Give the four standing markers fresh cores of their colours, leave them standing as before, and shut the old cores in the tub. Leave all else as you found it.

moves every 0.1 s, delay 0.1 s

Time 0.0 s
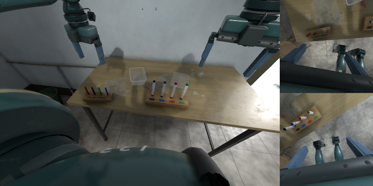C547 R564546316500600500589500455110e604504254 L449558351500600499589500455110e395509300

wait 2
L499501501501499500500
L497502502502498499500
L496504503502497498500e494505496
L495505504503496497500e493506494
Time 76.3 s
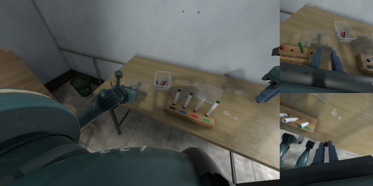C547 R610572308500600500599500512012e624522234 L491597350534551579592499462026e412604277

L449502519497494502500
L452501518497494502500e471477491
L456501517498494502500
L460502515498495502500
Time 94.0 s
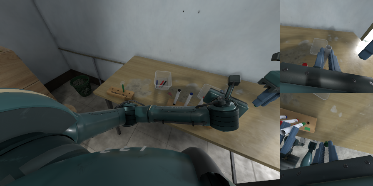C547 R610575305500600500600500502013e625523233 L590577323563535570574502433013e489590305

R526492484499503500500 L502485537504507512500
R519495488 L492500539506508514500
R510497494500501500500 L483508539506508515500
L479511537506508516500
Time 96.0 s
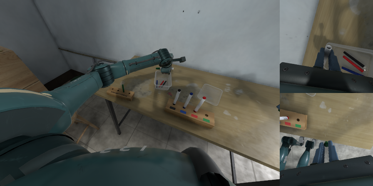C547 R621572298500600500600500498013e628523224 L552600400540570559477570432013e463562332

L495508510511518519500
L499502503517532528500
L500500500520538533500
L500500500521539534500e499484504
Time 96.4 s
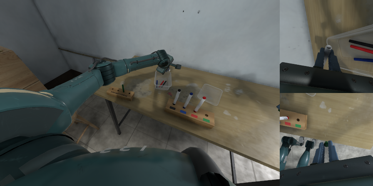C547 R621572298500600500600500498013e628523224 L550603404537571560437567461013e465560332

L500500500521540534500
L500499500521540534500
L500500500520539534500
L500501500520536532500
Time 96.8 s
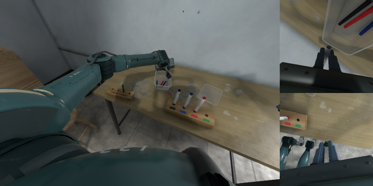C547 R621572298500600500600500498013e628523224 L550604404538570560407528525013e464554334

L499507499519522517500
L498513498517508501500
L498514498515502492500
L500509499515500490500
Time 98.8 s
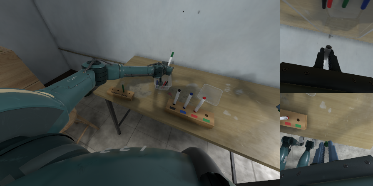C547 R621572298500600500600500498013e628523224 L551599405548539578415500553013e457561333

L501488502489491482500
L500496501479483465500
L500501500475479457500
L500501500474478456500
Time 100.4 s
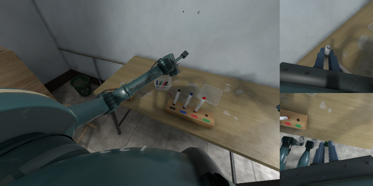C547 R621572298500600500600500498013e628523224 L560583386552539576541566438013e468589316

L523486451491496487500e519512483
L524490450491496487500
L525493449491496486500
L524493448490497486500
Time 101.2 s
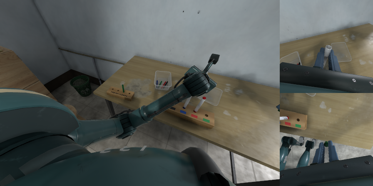C547 R621572298500600500600500498013e628523224 L578575345559537572567527431013e485599297

L523494450491496486500e515497490
L522499452491497487500e510494499
L517518464493498490500e500500500
L510535479496499494500e491509494
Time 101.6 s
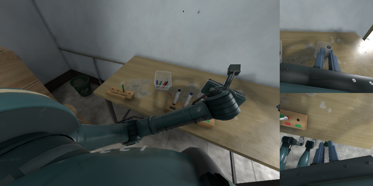C547 R621572298500600500600500498013e628523224 L588576323562535570574503433013e491598290

L504538491e487512492
L501529497
L500516500
hold
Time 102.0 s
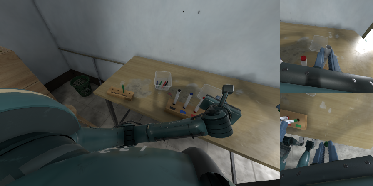C547 R621572298500600500600500498013e628523224 L589588321563534570574500433013e488602288

hold
hold
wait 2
L500505500
L500510500
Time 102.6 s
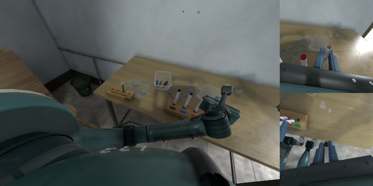C547 R621572298500600500600500498013e628523224 L589588321563534570574500433013e487602288

L500515501
L500516501
L500517500
L500515500
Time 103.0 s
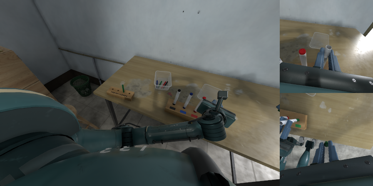C547 R621572298500600500600500498013e628523224 L589595321563534570574500433013e485604286

L500510500
hold
hold
hold
L500500500500500500513
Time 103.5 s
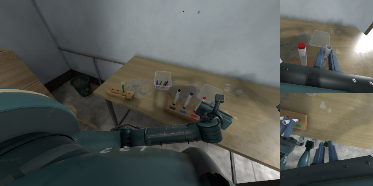C547 R621572298500600500600500498013e628523224 L589598321563534570574500433013e484605286

hold
hold
hold
L495497494
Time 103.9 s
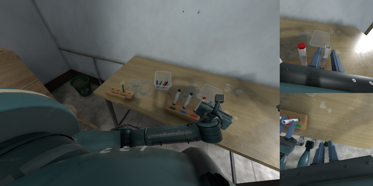C547 R621572298500600500600500498013e628523224 L589598321563534570574500433026e484605286

L485492483
L471490482499498500500e483509496
L457493493498496501500
L449497507497494501500
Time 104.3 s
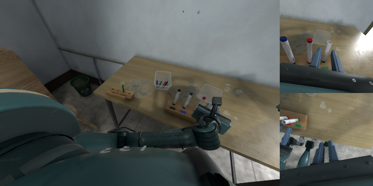C547 R621572298499600500600501498013e628523224 L580595316562535571575500434026e480607284

L446500517497493502500
L445502522497493502500e463507506
L445503523497493502500e462504507
L446502523496492502500e462502506
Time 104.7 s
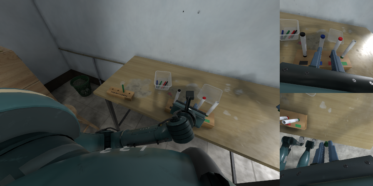C547 R621572298499600500600501498013e628523224 L557595322554540574581499441026e465611285

L445502522496492502500e461500504
L445502523497492502500e460499503
L446503523497492502500e460498502
L446503522497492502500e459495502
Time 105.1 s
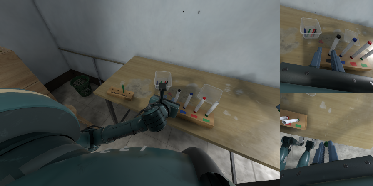C547 R621572298499600500600501498013e628523224 L534596332545545577587498450026e448612287

L446502522497493502500
L446501522497493502500
L446502522497493502500
L446502521497492501500
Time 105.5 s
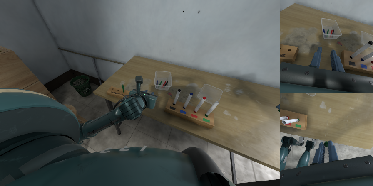C547 R621572298499600500600501498013e628523224 L511597341536550579591499460026e430608288

L446502521496492501500e456479497
L449502520496493502500e457476497
L451502519497493502500e461475495
L456501517498494502500
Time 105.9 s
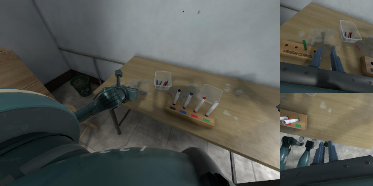C547 R621572298500600500600500498013e628523224 L486598351525555580596499471026e407597285

L459501516498495502500
L470501512498496501500
L486501506
L497500502
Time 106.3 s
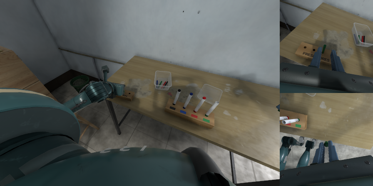C547 R621572298500600500600500498013e628523224 L474598356520557579597499476026e399590283

hold
hold
L501505506
L503510513
L504512517
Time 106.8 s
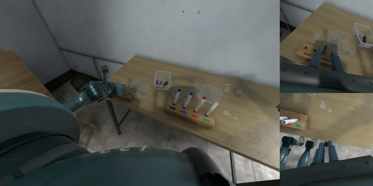C547 R621572298500600500600500498013e628523224 L474599357520557579597500476026e398590283

L504511516
L503509513
L503508510
L501504506
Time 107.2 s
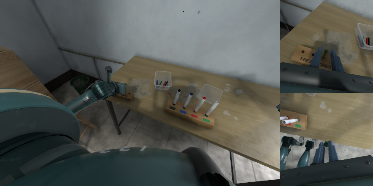C547 R621572298500600500600500498013e628523224 L476604364520557579597500476026e402593285

hold
L500500500
L500500500500500500474
hold
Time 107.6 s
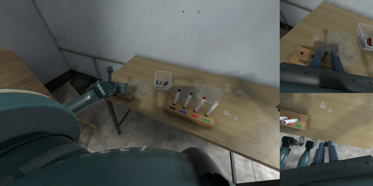C547 R621572298500600500600500498013e628523224 L476605365520557579597500476026e402593285

hold
hold
hold
hold
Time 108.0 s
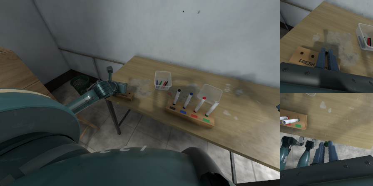C547 R621572298500600500600500498013e628523224 L476605365520557579597500476008e402593285

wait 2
L500484500
L502467500
L509457499
L519457498500502500500
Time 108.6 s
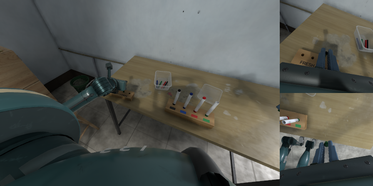C547 R621572298500600500600500498013e628523224 L476598365520557580597500476008e403592289

L534466496500504500500
L546478495500505500500
L553484495500505500500
L554485495500506500500
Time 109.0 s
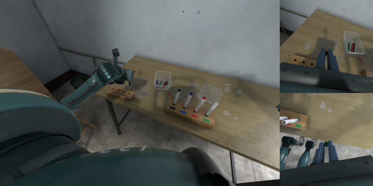C547 R621572298500600500600500498013e628523224 L490584364523557579596500472008e416593302

L554485494500507500500
L553485494500506500500e548495522
L553485494500506500500
L553486493500506500500
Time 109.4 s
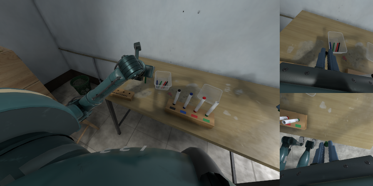C547 R621572298500600500600500498013e628523224 L516576361531557576593500462008e444592315

L553487489500507499500
L552488485500507499500
L551489481500507500500
L550490477500506500500
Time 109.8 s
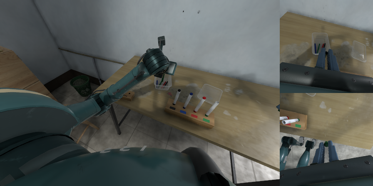C547 R621572298500600500600500498013e628523224 L535571357537557573589500455008e459590317

L548491472500506500500
L546493469500507499500e536490495
L544494467500507499500
L543495466500507500500
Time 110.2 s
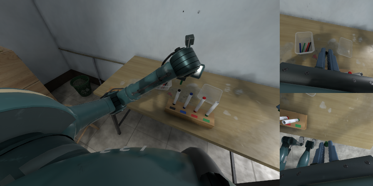C547 R621572298500600500600500498013e628523224 L556568345543557569585500447008e476585316

L544495465500507500500
L543495465500507500500
L542495466500506500500
L540499468500506500500
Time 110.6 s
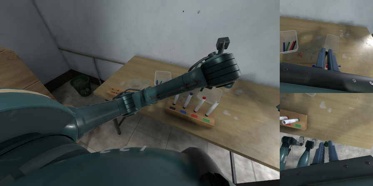C547 R621572298500600500600500498013e628523224 L577565329551558564578500438008e495580309

L530508476500505499500e516496489
L517517486500503499500
L506514495
L502506498
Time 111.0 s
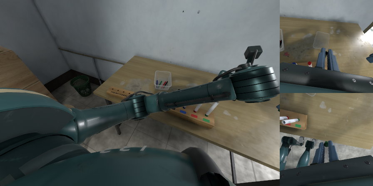C547 R621572298500600500600500498013e628523224 L587568320554557562575500434008e499580305

hold
hold
L499501501
L499502501
L500505501
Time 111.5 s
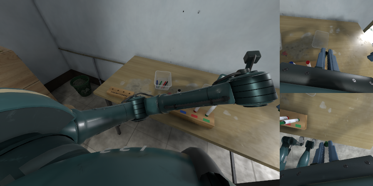C547 R621572298500600500600500498013e628523224 L588570320555557561575500434008e498581305

L500508500
hold
hold
hold
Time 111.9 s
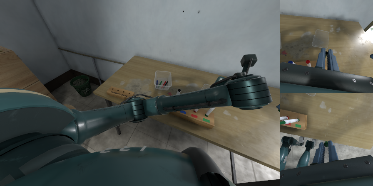C547 R621572298500600500600500498013e628523224 L588572320555557561575500434008e498582305

L500511500
L500523501
L500529501
L500528500
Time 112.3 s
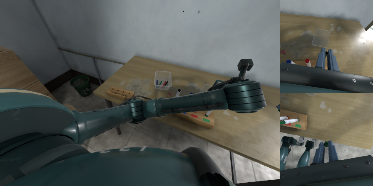C547 R621572298500600500600500498013e628523224 L588578320554557561575500434008e495586304

L500524500
L500518500
L500510499
L500503500500500500524
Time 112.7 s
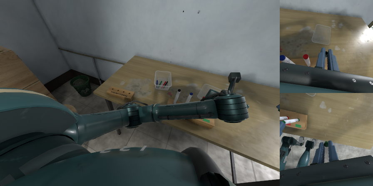C547 R621572298500600500600500498013e628523224 L588587320555557561575500434008e492589303

hold
hold
hold
hold
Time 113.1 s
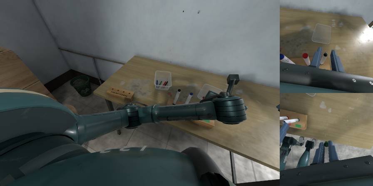C547 R621572298500600500600500498013e628523224 L588588320555557561575500434030e492589302

hold
R498501501 L499499499501500500500
R486503509500498500500 L496496496505500496500
R473506518500496499500 L492494492509500492500e487507503
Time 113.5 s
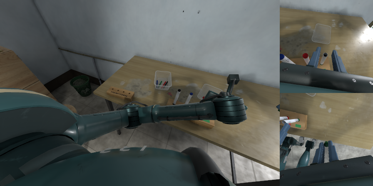C547 R620572298500600500600500498013e628523224 L588587320555557562575500434032e492589302

R464508523500495499500 L490494489511500491500
R462509525500495500500 L490497489510500491500
R461509525500495501500 L492509490508501493500
R461510525500495500500 L494520492505501495500
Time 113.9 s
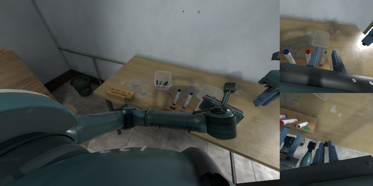C547 R607575307500600500600500505013e624523235 L584585316561541568575500434032e486593303

R463512523501496500500e484499530 L496522495503500498500
R468514520501496500500 L498517498
R476516515 L500510499500500500500
R484516510
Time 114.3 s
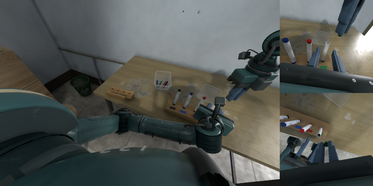C547 R591580317500600500599500511013e618523247 L582593313562534570575500433032e481598301

R492511504
hold
R500500500
hold
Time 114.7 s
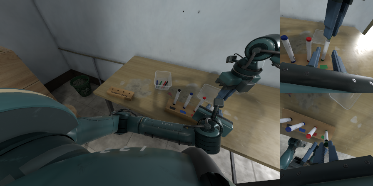C547 R587585320500600500599500512013e616525251 L582594313563534570575500433032e481598301

hold
R500502500
R500505500
R500508500
R500509500
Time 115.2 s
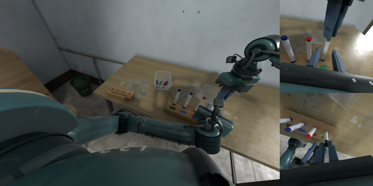C547 R587586320500600500599500512013e616526251 L582594313563534570575500433032e481598301

hold
R500502500
hold
hold
R500504500
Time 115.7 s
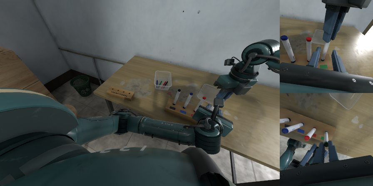C547 R587588320500600500599500512013e616527251 L582594313563534570575500433032e481598301

R499509500
R500511500
R500514499
hold
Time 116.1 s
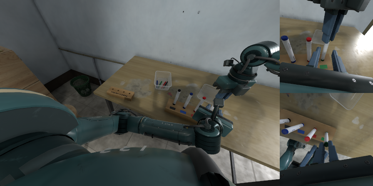C546 R587589320500600501599499512013e617527252 L582594313563534570575500433032e481598301

hold
R501507498
R501502498
R501498499
R500494499 L500499500
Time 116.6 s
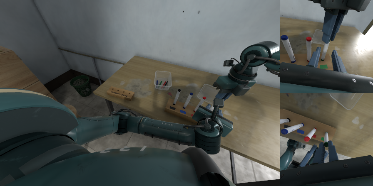C547 R587589320500600501599499512013e616527251 L582594313563534570575500433032e481598301

R500494500
hold
hold
hold
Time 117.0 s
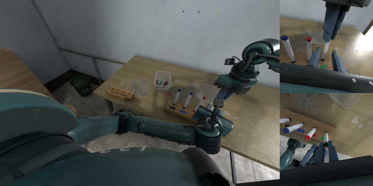C547 R587587320500600500599500512013e616527251 L582594313563534570575500433032e481598301

R500503500 L489489504500505505500
R500505500 L478478507499510510500e483487525
L472472509499513512500e479482531
R500501500500500500516 L473473508499514513500e481480529
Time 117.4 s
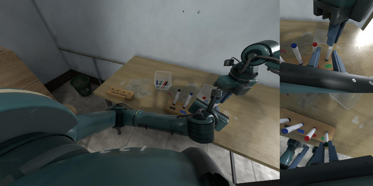C547 R587589320500600500599500512013e616527251 L576588315566541564567506426032e477596306

R500501500 L478476508499514513500e484479526
R500499500 L483482508499514513500
R502489499500501500500 L489487508499514513500
R505479497500504501500 L493491508498514513500
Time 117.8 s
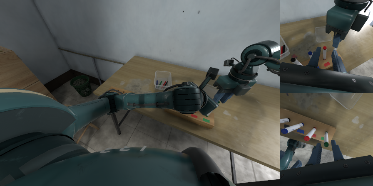C547 R587588320500600500599500512029e616527251 L567579319568554549548517414032e470587317

R511482493500510501500 L496495508498514514500
R517491490501515502500 L498497508499514514500
R519496489501517502500 L500499508499514513500
R520497489501517502500e510498482 L501499508499514513500
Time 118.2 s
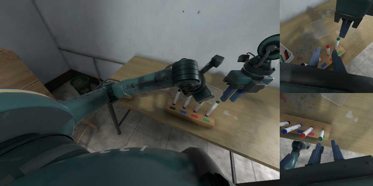C547 R593582316498600502600502492029e620525245 L566577322564570532522523405032e468577325

R520498489501517502500e509497482 L502500508499514513500
R519498488501517502500 L503501507499514513500
R518498489500516502500 L503503507499513513500
R516498491500517502500 L503503507499513513500
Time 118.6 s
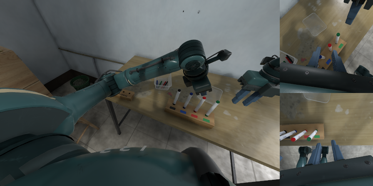C547 R600581312496600504595505471029e623524238 L567577325556581520500524403032e471571327

R509499495499529502500 L504503507499514513500
R503500498498543502500 L504503508499514513500
R500500500497550502500e499495500 L504503508499514513500
R500500500497552502500 L504504508499514513500
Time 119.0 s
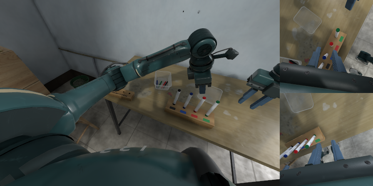C547 R604581310494600504570507428029e625524235 L568579328542591508476520405032e477563328

R500500500497552502500 L504504508499514513500
R500500500497552502500 L504504509499514513500
R500500500497552502500e498493500 L504503509499514513500
R500500500497552502500 L504503508499514513500
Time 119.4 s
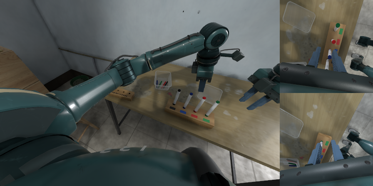C547 R604581310494600504500504400029e624523235 L570581332524597499453511412032e486555326

R500500500497552502500 L504502508500513513500
R500500501498552502500 L504502508500512511500
R500500500498552502500e498492500 L502501505500507507500
R500500500497552502500
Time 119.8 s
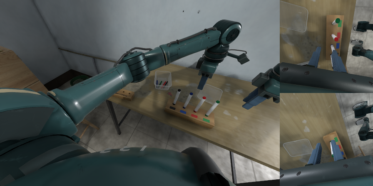C547 R604581310494600505430500428029e624520234 L572581335506600495436500423032e497547321

R499500500497552502500
R500500500497552502500
R500500500497552502500
R500500500497552502500e497492500
